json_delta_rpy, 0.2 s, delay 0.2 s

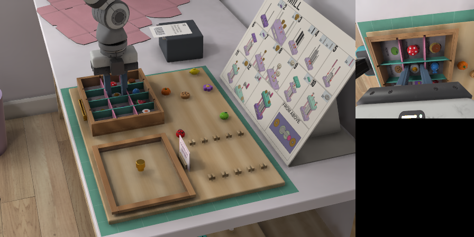R 531 161 34, -1 0 -100, 100 -3 -1, 28. Base. Camera 281 -1076 795, 26 79 -56, 95 -32 -1

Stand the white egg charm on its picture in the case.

{"arm": {"position": {"x": 0.2, "y": 0.2, "z": 11.6}, "grip": 0.26}}
